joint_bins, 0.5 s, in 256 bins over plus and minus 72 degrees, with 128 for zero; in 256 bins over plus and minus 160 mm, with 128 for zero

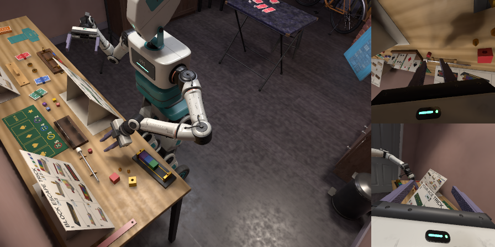R joints 0 37 56 134 -61 83 -29, 339 -266 370, 57 82 -7, 82 -56 13, 128. L joints 84 62 -96 123 -115 44 -116, 496 141 101, 48 -45 -76, 20 89 -40, 44. Torso joints 372. Base. Camera 776 916 1192, -48 -44 -76, -74 67 8

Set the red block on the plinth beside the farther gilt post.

128 128 128 128 128 128 128 255 123 101 117 118 84 131 121 88 129 128 128 128
